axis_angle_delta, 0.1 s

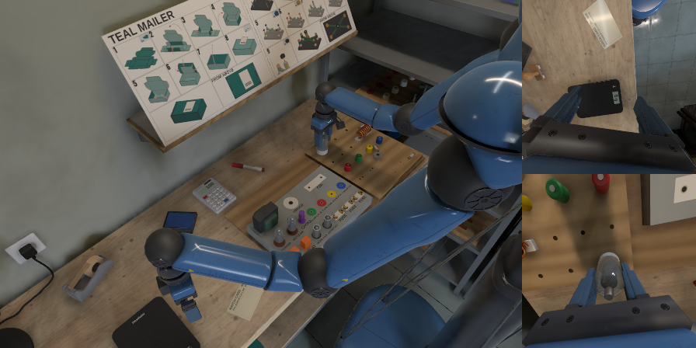R 584 -305 902, -1 0 -100, 17 99 0, 44. L 501 495 1046, 0 0 -100, -86 50 0, 94. Base. Camera 85 670 1880, 44 -52 -73, -80 -59 -7

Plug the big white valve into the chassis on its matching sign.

right position: 0.0 0.0 0.7; gripper: 3.4
base: 0.0 0.0 0.0
